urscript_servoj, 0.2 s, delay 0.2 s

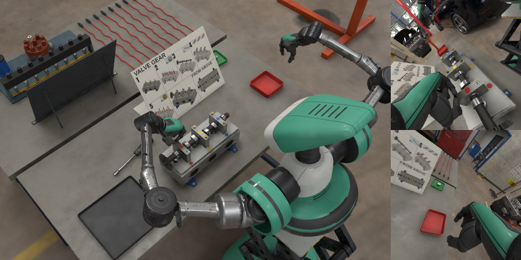R joints 121 87 -87 114 -103 85 -140, 471 -400 252, -1 0 -100, 97 -26 -1, 22, tips 15 21 124, 16 72 125, 6 44 74, -10 40 66, -21 39 60. L joints 120 58 -109 94 133 -70 -62, 491 192 154, -1 1 -100, 0 100 1, 0, tips 17 -35 106, 18 -56 108, 7 -43 68, -10 -40 60, -21 -39 54. Torso joints 228. Base. Camera -257 697 1404, 47 -38 -80, -65 -76 -2
servoj([2.1081, 1.5135, -1.5148, 1.9864, -1.7910, 1.4911, -2.4384]) # right
rq_move(196) # right
set_thumb([0.015, 0.021, 0.124]) # right
set_index([0.016, 0.072, 0.125]) # right
set_middle([0.006, 0.044, 0.074]) # right
set_ring([-0.010, 0.040, 0.066]) # right
set_little([-0.021, 0.039, 0.060]) # right
servoj([2.0896, 1.0156, -1.9000, 1.6458, 2.3168, -1.2189, -1.0745]) # left
rq_move(255) # left
set_thumb([0.017, -0.035, 0.106]) # left
set_index([0.018, -0.056, 0.108]) # left
set_middle([0.007, -0.043, 0.068]) # left
set_ring([-0.010, -0.040, 0.060]) # left
set_little([-0.021, -0.039, 0.054]) # left
set_torso([0.228])
set_base([0.000, 0.000, 0.0000])

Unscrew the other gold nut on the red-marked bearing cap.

servoj([2.1144, 1.5128, -1.5090, 1.9861, -1.7879, 1.4984, -2.4397]) # right
set_index([0.016, 0.073, 0.125]) # right
servoj([2.3486, 1.1893, -2.1118, 2.0202, 1.7830, -0.8805, 0.0163]) # left
rq_move(254) # left
set_thumb([0.018, -0.041, 0.103]) # left
set_index([0.021, -0.048, 0.103]) # left
set_middle([0.007, -0.043, 0.063]) # left
set_ring([-0.010, -0.041, 0.057]) # left
set_little([-0.021, -0.040, 0.052]) # left
set_torso([0.225])
set_base([0.000, 0.000, 0.0005])
